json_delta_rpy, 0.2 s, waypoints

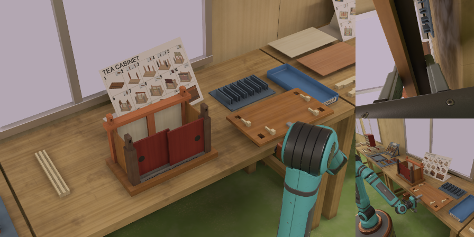R 561 -323 868, 99 17 1, 1 1 -100, 32. Base. Camera -668 596 2042, 75 -28 -59, -38 -92 -5

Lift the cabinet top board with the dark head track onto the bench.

{"arm": {"position": {"x": -1.9, "y": -13.5, "z": -24.9}, "rotation": {"roll": -0.2, "pitch": -0.9, "yaw": -0.3}, "grip": 0.00}, "base": {"forward": -0.9, "left": 0.8, "turn_left": 0.0}}
